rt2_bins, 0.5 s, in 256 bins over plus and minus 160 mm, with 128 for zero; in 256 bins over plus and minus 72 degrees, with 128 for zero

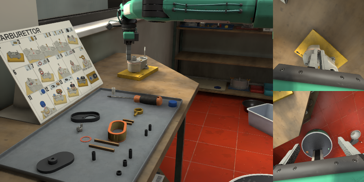R 487 -118 259, 0 0 -100, 0 -100 0, 110. L 755 143 90, 1 0 -100, 64 -76 0, 8. Base. Camera -62 1171 404, 56 -75 -34, -80 -60 1

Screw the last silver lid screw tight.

0 128 128 128 128 128 128 0 128 128 128 128 129 31 255 128 128 128
